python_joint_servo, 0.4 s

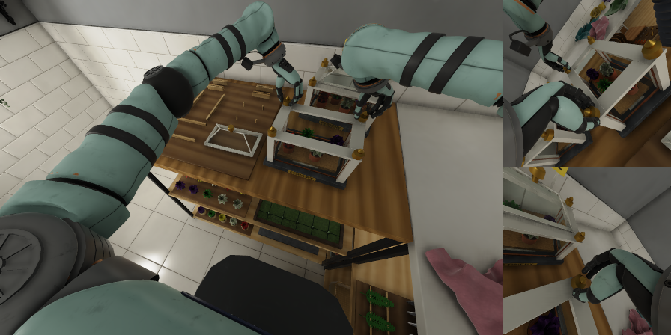R joints 106 35 -86 72 113 -124 160, 620 -117 157, 1 -1 -100, 52 -85 1, 29, tips 12 18 104, 18 61 105, 4 60 105. L joints 92 35 -59 42 145 -101 -41, 634 104 150, 1 0 -100, 11 99 0, 17, tips 13 -24 104, 20 -54 105, 5 -55 105. Torso joints 205. Base. Head 20 47. Camera 156 27 493, 50 23 -83, 34 -94 -6
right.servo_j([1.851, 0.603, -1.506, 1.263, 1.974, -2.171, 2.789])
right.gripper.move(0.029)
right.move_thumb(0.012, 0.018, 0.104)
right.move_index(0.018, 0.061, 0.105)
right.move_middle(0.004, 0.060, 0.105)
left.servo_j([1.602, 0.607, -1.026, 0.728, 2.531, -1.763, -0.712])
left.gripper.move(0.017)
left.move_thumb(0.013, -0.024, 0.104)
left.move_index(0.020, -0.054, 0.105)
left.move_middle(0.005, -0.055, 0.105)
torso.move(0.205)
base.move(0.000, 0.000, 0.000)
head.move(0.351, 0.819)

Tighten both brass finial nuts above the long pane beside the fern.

right.servo_j([1.838, 0.601, -1.509, 1.267, 1.961, -2.159, 2.791])
right.gripper.move(0.022)
right.move_thumb(0.013, 0.026, 0.103)
right.move_index(0.018, 0.056, 0.105)
right.move_middle(0.004, 0.058, 0.105)
left.servo_j([1.603, 0.603, -1.026, 0.718, 2.532, -1.767, -0.717])
left.gripper.move(0.002)
left.move_thumb(0.009, -0.033, 0.102)
left.move_index(0.019, -0.050, 0.104)
left.move_middle(0.005, -0.049, 0.103)
head.move(0.348, 0.820)
